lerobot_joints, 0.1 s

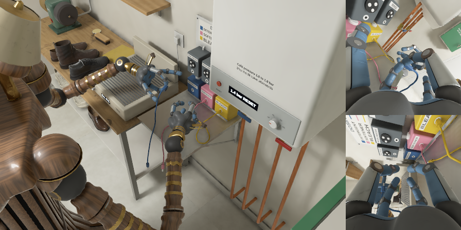R joints 51 42 -92 118 22 -29 -123, 710 98 1022, 65 75 -13, -50 29 -81, 36, tips 0 -28 179, 28 0 179, 0 28 179, -28 0 179. L joints 84 46 -80 116 -73 50 -49, 674 227 1087, 51 -85 -14, 7 -12 99, 0, tips 0 9 161, 115 0 178, 1 -10 161, -115 0 177. Torso joints 307. Base. Camera 143 -917 2115, 31 64 -70, 88 -47 -4
{"right_j1.pos": 51.1, "right_j2.pos": 42.1, "right_j3.pos": -92.1, "right_j4.pos": 118.4, "right_j5.pos": 22.1, "right_j6.pos": -28.7, "right_j7.pos": -123.2, "right_grip.pos": 19, "right_thumb_x.pos": 0.0, "right_thumb_y.pos": -28.0, "right_thumb_z.pos": 178.7, "right_index_x.pos": 27.8, "right_index_y.pos": 0.4, "right_index_z.pos": 178.7, "right_middle_x.pos": 0.0, "right_middle_y.pos": 27.8, "right_middle_z.pos": 178.8, "right_ring_x.pos": -27.8, "right_ring_y.pos": -0.5, "right_ring_z.pos": 178.8, "left_j1.pos": 84.5, "left_j2.pos": 46.3, "left_j3.pos": -80.5, "left_j4.pos": 116.5, "left_j5.pos": -73.4, "left_j6.pos": 50.4, "left_j7.pos": -49.2, "left_grip.pos": 0, "left_thumb_x.pos": 0.0, "left_thumb_y.pos": 9.4, "left_thumb_z.pos": 160.8, "left_index_x.pos": 114.9, "left_index_y.pos": 0.4, "left_index_z.pos": 177.5, "left_middle_x.pos": 0.9, "left_middle_y.pos": -10.1, "left_middle_z.pos": 161.0, "left_ring_x.pos": -115.2, "left_ring_y.pos": -0.2, "left_ring_z.pos": 177.5, "t1.pos": 307.4, "forward.pos": 0.0, "left.pos": 0.0, "turn_left.pos": 0.0}

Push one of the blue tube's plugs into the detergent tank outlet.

{"right_j1.pos": 50.2, "right_j2.pos": 39.5, "right_j3.pos": -91.6, "right_j4.pos": 118.1, "right_j5.pos": 25.1, "right_j6.pos": -24.3, "right_j7.pos": -121.1, "right_grip.pos": 19, "right_thumb_x.pos": 0.0, "right_thumb_y.pos": -28.0, "right_thumb_z.pos": 178.5, "right_index_x.pos": 27.8, "right_index_y.pos": 0.4, "right_index_z.pos": 178.8, "right_middle_x.pos": 0.0, "right_middle_y.pos": 27.5, "right_middle_z.pos": 178.2, "right_ring_x.pos": -27.7, "right_ring_y.pos": -0.4, "right_ring_z.pos": 178.8, "left_j1.pos": 83.3, "left_j2.pos": 45.1, "left_j3.pos": -81.4, "left_j4.pos": 114.1, "left_j5.pos": -74.2, "left_j6.pos": 49.9, "left_j7.pos": -51.3, "left_grip.pos": 0, "left_thumb_x.pos": 0.0, "left_thumb_y.pos": -9.7, "left_thumb_z.pos": 142.8, "left_index_x.pos": 114.8, "left_index_y.pos": 0.3, "left_index_z.pos": 177.6, "left_middle_x.pos": -0.1, "left_middle_y.pos": 21.8, "left_middle_z.pos": 126.0, "left_ring_x.pos": -115.1, "left_ring_y.pos": -0.2, "left_ring_z.pos": 177.5, "t1.pos": 307.2, "forward.pos": -0.1, "left.pos": 0.0, "turn_left.pos": 0.0}
